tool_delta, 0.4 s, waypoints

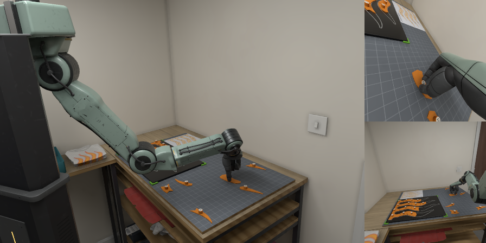R 176 594 1047, 1 100 2, 24 -2 97, 4, tips 20 39 149, 21 72 151, 7 52 90, -13 48 80. Base. Camera 628, -2 29 96, 100 7 0

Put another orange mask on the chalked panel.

R500500497500500500496t500505499i501494498m501500493r500500493 B500500500
